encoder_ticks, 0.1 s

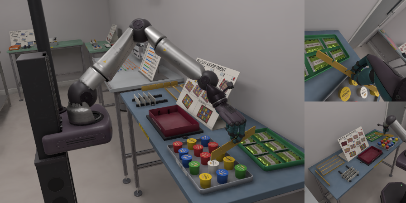R joints -10 52 -50 91 23 24 32, 568 -292 954, 0 -1 -100, 38 -93 1, 0, tips 15 40 124, 24 52 126, 5 53 125, -10 41 58, -22 41 53. Torso joints 710. Base. Camera 30 -1115 1460, 26 91 -34, 95 -30 -7
1932,2636,1480,3088,2309,2317,2409,0,15,40,124,24,52,126,5,53,125,-10,41,58,-22,41,53,710,0,0,2048

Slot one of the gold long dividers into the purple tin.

1843,2542,1522,3221,2277,2216,2338,0,17,57,118,22,43,123,5,45,121,-10,41,57,-21,41,52,710,0,0,2048
